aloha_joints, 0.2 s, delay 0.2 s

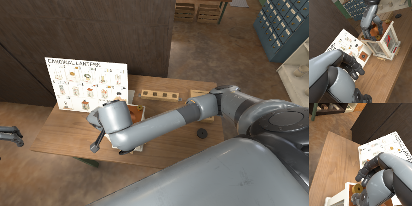R joints 37 34 -74 129 13 -81 61, 389 68 1074, 0 -1 -100, 84 55 -1, 25, tips 16 25 124, 25 68 125, 6 66 124, -13 42 58. L joints 93 124 -122 120 -47 45 104, 385 329 1168, 0 1 -100, -50 87 1, 45, tips 17 -16 123, 26 -77 125, 6 -77 125, -13 -40 66. Torso joints 854. Base. Head -23 57. Camera 114 -27 1595, 50 -21 -84, -39 -92 0
[1.631, 2.159, -2.121, 2.095, -0.813, 0.792, 1.816, 0.46, 0.017, -0.016, 0.123, 0.026, -0.077, 0.125, 0.006, -0.077, 0.125, -0.013, -0.040, 0.066, 0.652, 0.594, -1.296, 2.255, 0.220, -1.408, 1.065, 0.26, 0.016, 0.025, 0.124, 0.025, 0.068, 0.125, 0.006, 0.066, 0.124, -0.013, 0.042, 0.058, 0.854, 0.000, 0.000, 0.000, -0.401, 1.001]

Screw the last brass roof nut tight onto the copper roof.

[1.631, 2.157, -2.124, 2.092, -0.811, 0.790, 1.812, 0.46, 0.017, -0.016, 0.123, 0.027, -0.077, 0.125, 0.006, -0.077, 0.125, -0.013, -0.040, 0.066, 0.892, 0.800, -1.285, 2.220, 0.944, -0.922, 0.189, 0.31, 0.017, 0.024, 0.124, 0.025, 0.070, 0.125, 0.006, 0.071, 0.124, -0.013, 0.040, 0.065, 0.854, 0.000, 0.000, 0.000, -0.401, 1.001]
